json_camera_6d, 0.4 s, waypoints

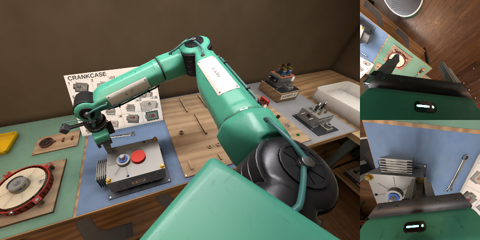R -283 110 620, 0 74 68, -54 -57 62, 22. L -517 157 76, 0 74 67, -66 51 -56, 110. Base. Head -49 42. Camera 597, 0 -74 -68
{"right": {"position": [-0.283, 0.110, 0.620], "rotation": [-0.844, 0.364, -0.394, -0.536, -0.572, 0.621], "gripper": 0.022}, "left": {"position": [-0.517, 0.157, 0.076], "rotation": [0.751, 0.446, -0.487, -0.660, 0.506, -0.555], "gripper": 0.110}, "base": [0.000, 0.000, 0.000], "head": [-0.849, 0.739]}

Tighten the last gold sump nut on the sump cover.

{"right": {"position": [-0.283, 0.109, 0.620], "rotation": [-0.109, 0.670, -0.734, -0.994, -0.071, 0.083], "gripper": 0.022}, "left": {"position": [-0.517, 0.157, 0.076], "rotation": [0.751, 0.447, -0.486, -0.660, 0.505, -0.556], "gripper": 0.110}, "base": [0.000, 0.000, 0.000], "head": [-0.847, 0.739]}
